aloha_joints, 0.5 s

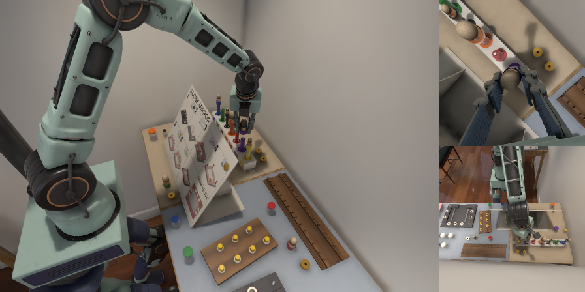R joints -19 30 -7 100 21 41 -60, 552 184 159, 13 22 -97, 86 -51 0, 29. Torso joints 340. Base. Camera 226 -401 714, 26 67 -70, 93 -37 0
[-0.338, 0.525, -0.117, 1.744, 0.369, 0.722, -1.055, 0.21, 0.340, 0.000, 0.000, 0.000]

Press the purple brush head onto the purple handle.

[-0.324, 0.567, -0.100, 1.753, 0.384, 0.672, -1.076, 0.13, 0.340, 0.000, 0.000, 0.000]
